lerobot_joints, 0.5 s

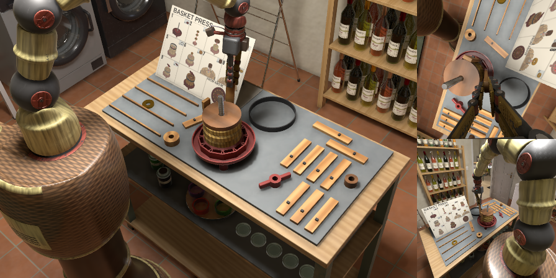R joints 31 19 44 67 -2 57 49, 543 -319 250, -13 4 -99, 97 20 -12, 11. Torso joints 409. Base. Camera -622 -974 1315, 59 39 -71, 49 -87 -7
{"j1.pos": 31.2, "j2.pos": 19.4, "j3.pos": 44.2, "j4.pos": 66.7, "j5.pos": -2.1, "j6.pos": 57.2, "j7.pos": 48.7, "grip.pos": 8, "t1.pos": 408.6, "forward.pos": 0.0, "left.pos": 0.0, "turn_left.pos": 0.0}

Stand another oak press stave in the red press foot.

{"j1.pos": 31.4, "j2.pos": 20.0, "j3.pos": 45.1, "j4.pos": 67.1, "j5.pos": -2.2, "j6.pos": 55.6, "j7.pos": 48.1, "grip.pos": 0, "t1.pos": 408.6, "forward.pos": 0.0, "left.pos": 0.0, "turn_left.pos": 0.0}
